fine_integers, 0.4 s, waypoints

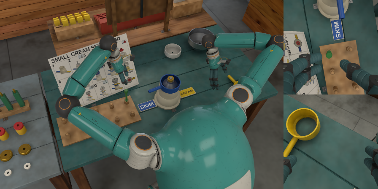R 299 -383 114, -44 -22 -87, -45 89 0, 118, tips 0 -69 145, 12 67 147, -12 67 146. L 477 93 208, -9 -24 -97, -94 35 0, 30, tips 0 24 146, 12 -23 146, -12 -23 147. Base. Camera -264 448 1174, 51 -31 -80, -50 -87 2
29886,-38313,11370,6040,-25620,1565,11835,0,-6868,14524,1151,6681,14658,-1152,6675,14649,47652,9331,20835,16662,-23927,2174,3041,0,2443,14559,1152,-2278,14618,-1151,-2337,14689,0,0,0

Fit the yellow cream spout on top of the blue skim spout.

25113,-50598,5795,4802,-25765,1234,11869,0,-6940,14528,1152,6710,14651,-1151,6706,14641,47663,9340,20832,16665,-23931,2161,2994,0,2464,14506,1152,-2266,14623,-1152,-2325,14695,2,16,-3
